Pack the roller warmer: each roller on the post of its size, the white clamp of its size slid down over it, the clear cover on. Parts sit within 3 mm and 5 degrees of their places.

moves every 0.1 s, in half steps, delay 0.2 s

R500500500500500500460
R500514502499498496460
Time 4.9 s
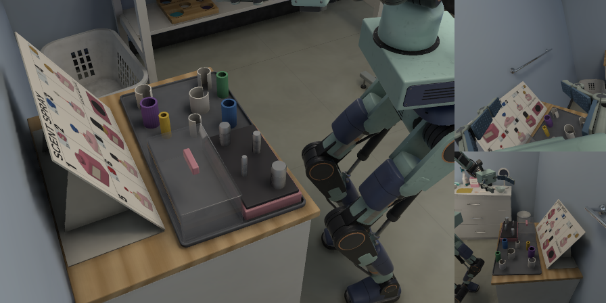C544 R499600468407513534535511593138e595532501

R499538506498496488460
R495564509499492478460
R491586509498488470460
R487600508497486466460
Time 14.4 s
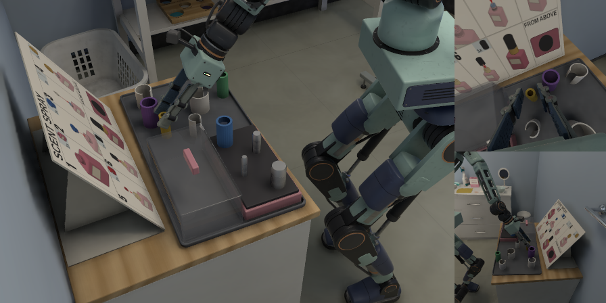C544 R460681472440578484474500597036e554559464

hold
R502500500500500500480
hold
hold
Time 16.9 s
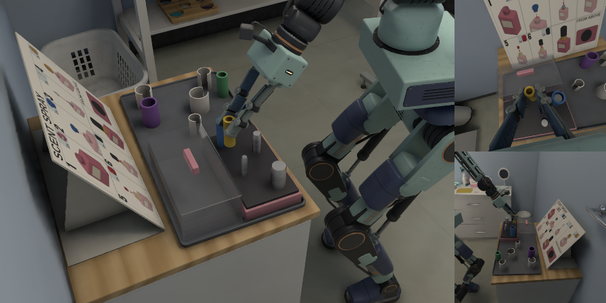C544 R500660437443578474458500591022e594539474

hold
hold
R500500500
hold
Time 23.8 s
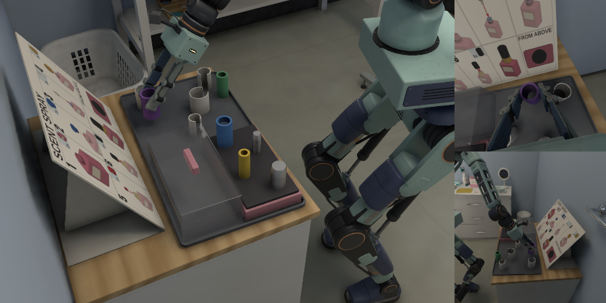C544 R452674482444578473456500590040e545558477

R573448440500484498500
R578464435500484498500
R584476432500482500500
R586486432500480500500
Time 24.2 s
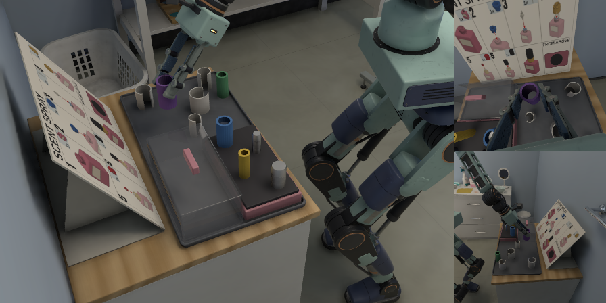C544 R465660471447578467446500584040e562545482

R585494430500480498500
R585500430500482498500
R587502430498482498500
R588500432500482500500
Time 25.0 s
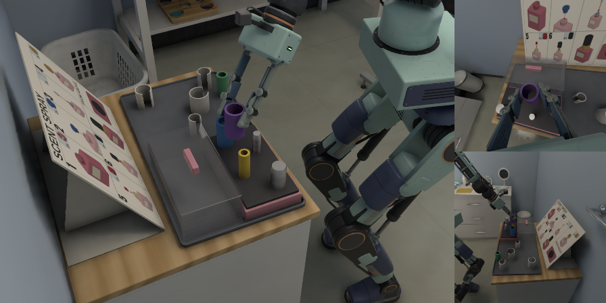C544 R503657441457578454426499567040e584535493

R573506444500488500500
R549518461498492500500
R525522478498494498500
R509512493
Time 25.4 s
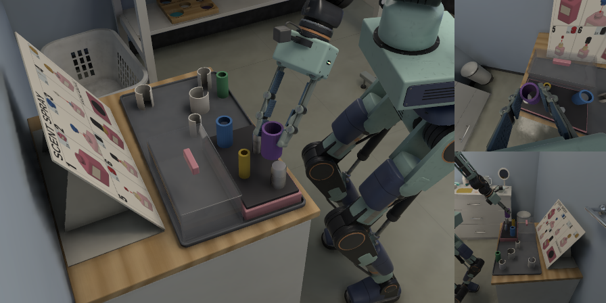C544 R519658428462578451420499560040e589534495

hold
hold
hold
R499502496
R501508492502500500500
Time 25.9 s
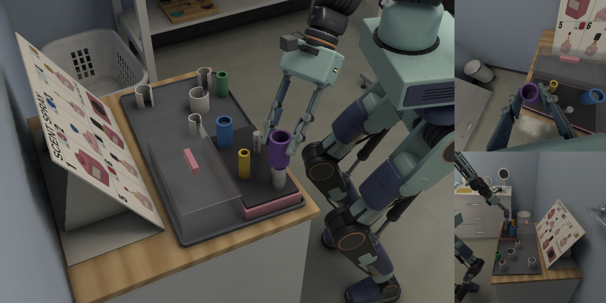C544 R521660426464578449419500558040e589534492

R501512494
R500514498
R500520500
R500526500
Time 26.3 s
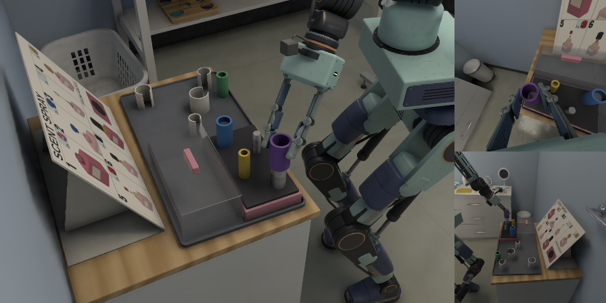C544 R521662425464579450419500558040e588535489

R500532500
R498536500e495518446
R498538500
R500534500
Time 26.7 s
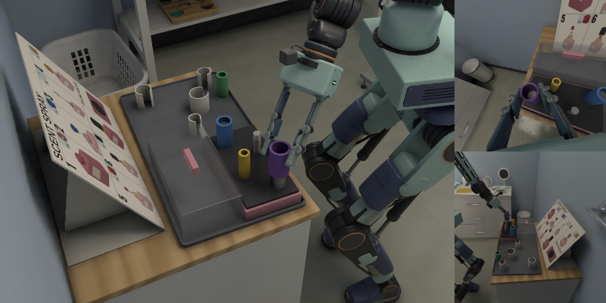C544 R521667425464579450419500558040e587537482

R500524500
R500516500
R500508500
hold
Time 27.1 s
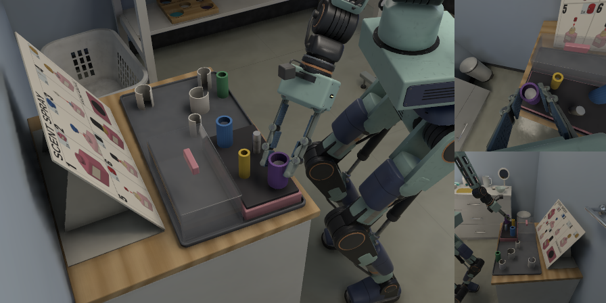C544 R521674425464579450419500559040e585541472

hold
R500500500500500500510
R500500500500500500509
hold
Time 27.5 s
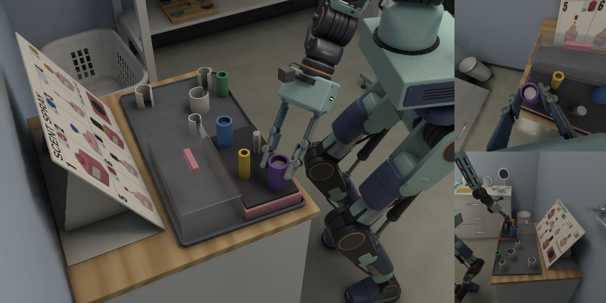C544 R521675425464579450419500559040e585542471

hold
R500496500
R500476500
R500450500
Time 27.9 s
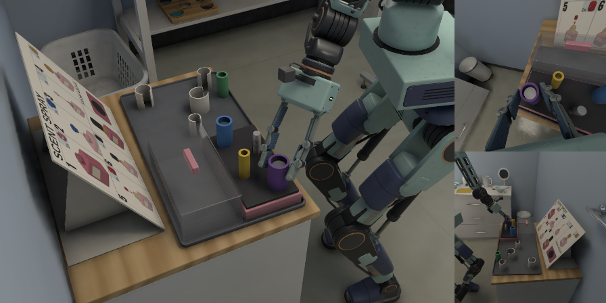C544 R521675425464579450419500559049e585542471

R500422502
R497410510500502500500
R484434545500508500500
R468468577500512500500
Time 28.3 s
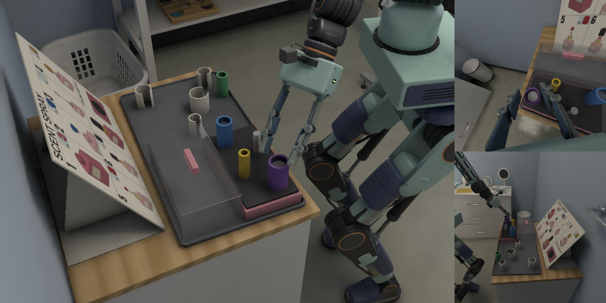C544 R521662426464579450419500559049e588536484

R462492594502514498500
R459500598502516498500
R455502597500518500500
R452502595500520500500
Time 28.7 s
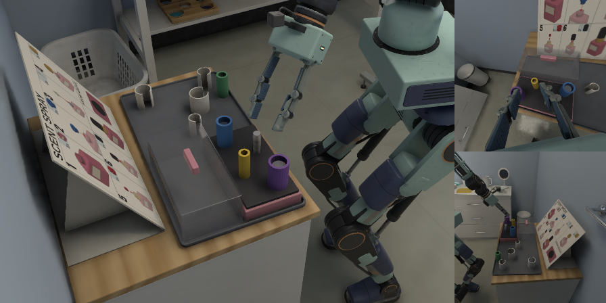C544 R515656442460579454425500566049e591533501

R454500595502520500500
R459500598502520500500
R463500600502520500500
R469500601502520498500
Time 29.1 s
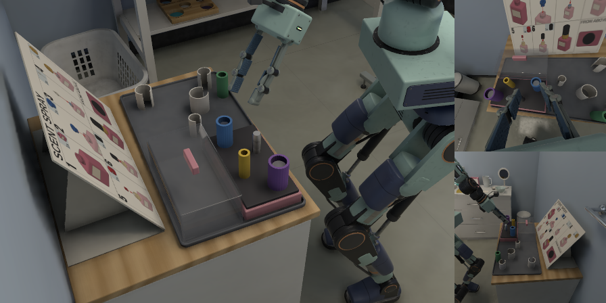C544 R505656463454579460435501576049e590532506

R474502602502522498500
R480504602502520500500
R480512602502520500500
R477524598502520500500
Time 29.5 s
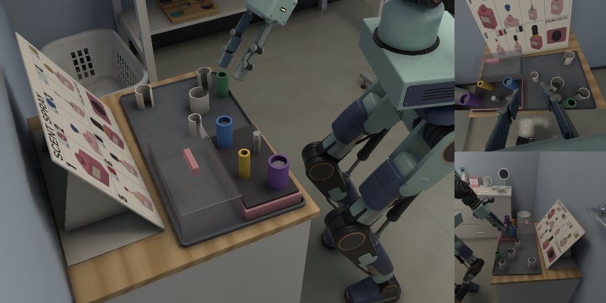C544 R499656485449580467447501585049e590532508

R475544586502518500500
R478562574502516500500
R484568547502514500500
R491560523502510500500
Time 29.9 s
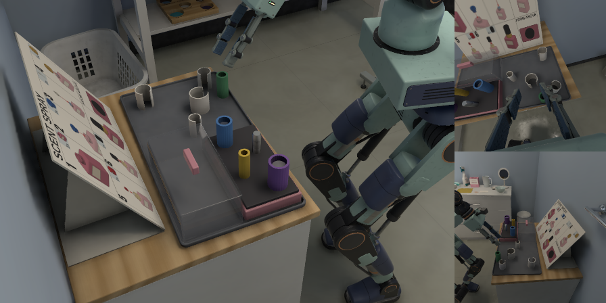C544 R495663505446580474459501591049e580534503

R499534506
hold
R502500500
hold
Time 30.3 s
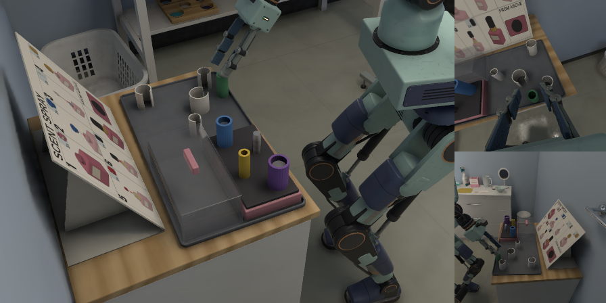C544 R493673510445580478464500593049e563541494

R500506500500500500493
R500528500
R500548500
R498550500
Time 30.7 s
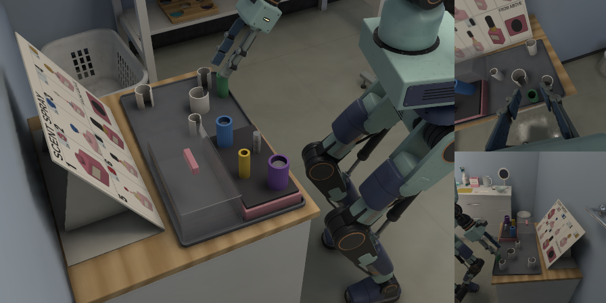C544 R493674510444580478464500593045e562541494

R500536500
R500520500
hold
hold
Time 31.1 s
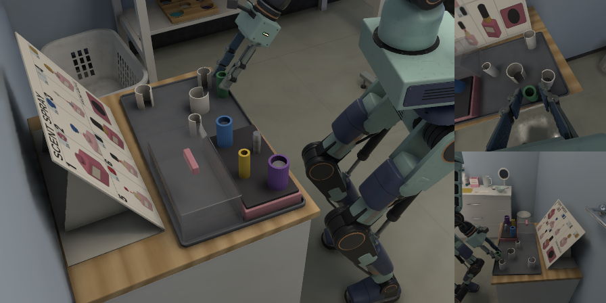C544 R493683510444580479464500593042e551549489

hold
R500500500500502498480
hold
R500498498500500500500
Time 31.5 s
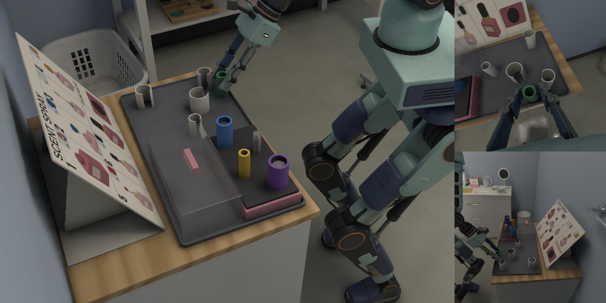C544 R493684510444580479464500593042e550550489

hold
R500500500
hold
R500488500500498500493e510494499
R502468498500494502504e534474512
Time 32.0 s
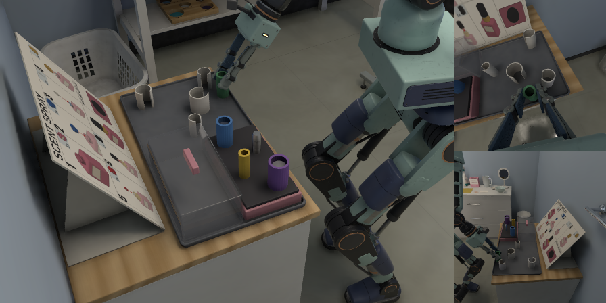C544 R493683510445581479464500593028e550549488

R506444485500488502500e567454529
R510426468500484500500
R516424451500480500500
R519434435500476500500
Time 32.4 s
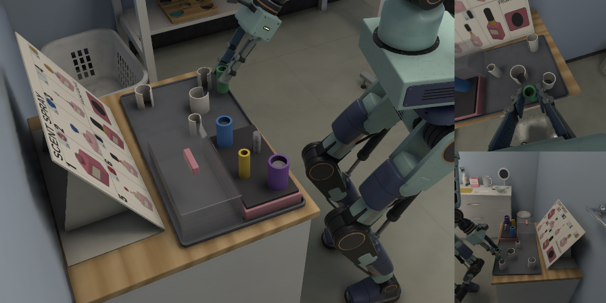C544 R493677508445580476460500592028e558544491

R523452420500474500500
R526468412500474500500
R530480407498474498500
R530488407498474498500
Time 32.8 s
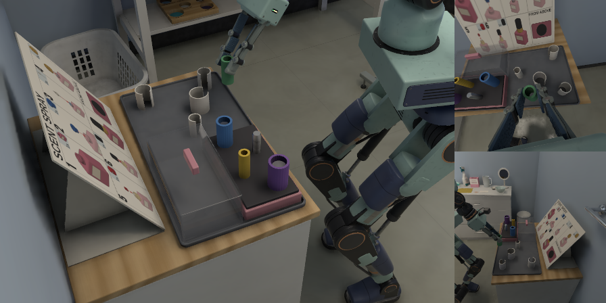C544 R497663495450580468445499584028e579535501

R529494405498472500500
R531498405500474500500
R529498405500476500500
R529498405498478500500
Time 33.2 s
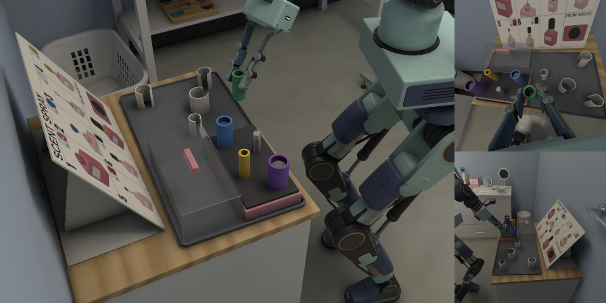C544 R504660475457580458430500571028e585533503

R527500418498482500500
R522500438498488500500
R513500464498492500500
R504500485
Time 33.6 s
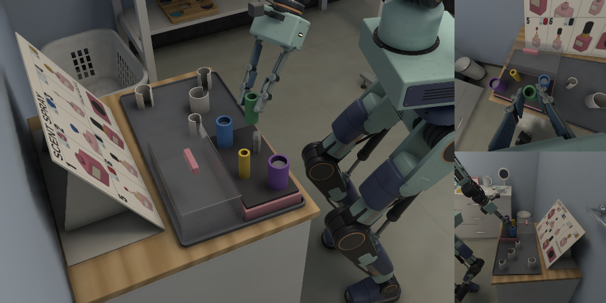C544 R510660455464580453420499560028e586533500

hold
hold
R500500500
hold
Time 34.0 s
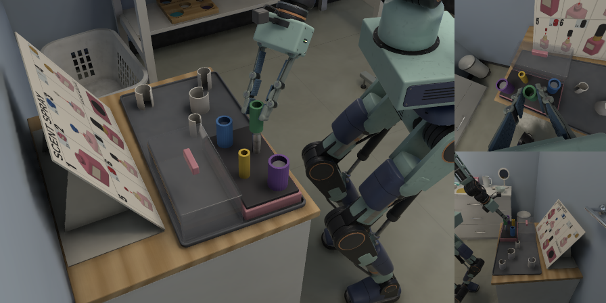C544 R511660450466580451418500557028e585534499

R502502498502500500500
R501504494
R501508492502500500500
R499514496
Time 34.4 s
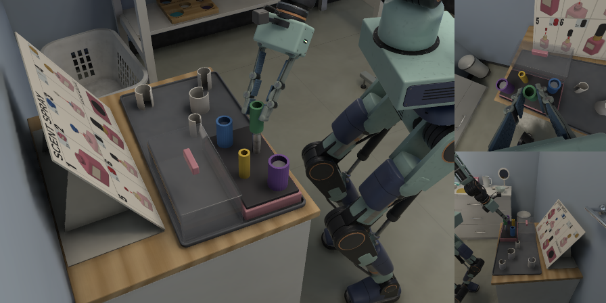C544 R511660450466580451418500557028e585534499

R500518500
R500522502
R500528500e479510465
R500536500e476514457
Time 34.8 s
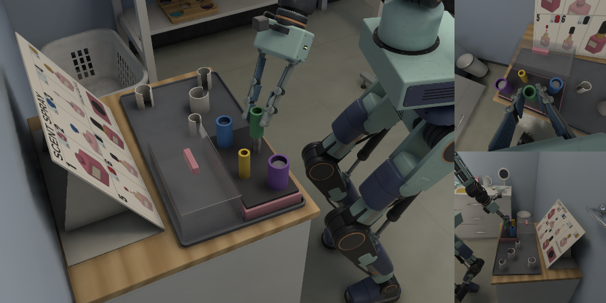C544 R512664449466581452418499557028e583534496

R500538500e472518455
R500536500
R500530500
R500520500
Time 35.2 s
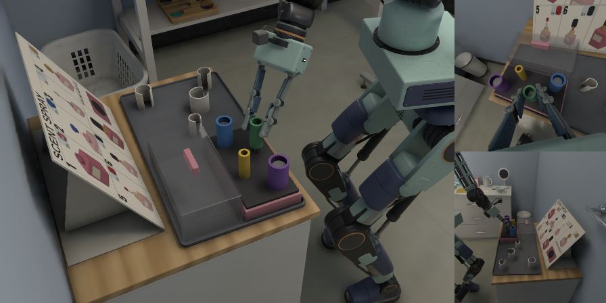C544 R511671449466581452418499557028e578537488

R500510500
hold
hold
hold
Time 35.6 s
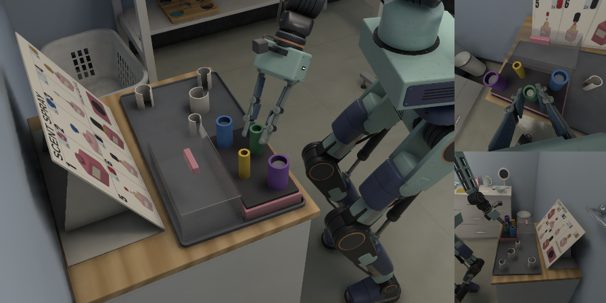C544 R511675449466581452418499557028e574540482

R500500500500500500532
hold
hold
hold
hold
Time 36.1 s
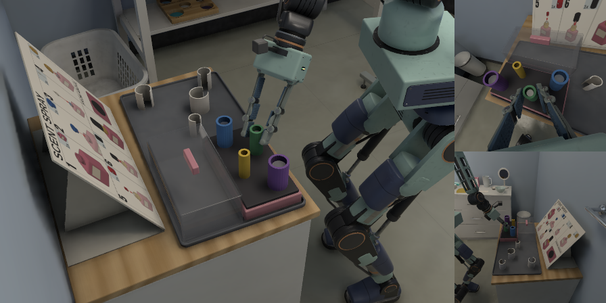C544 R511675449466581452418499557038e574540482

hold
R500496500
R502478500
R498456502
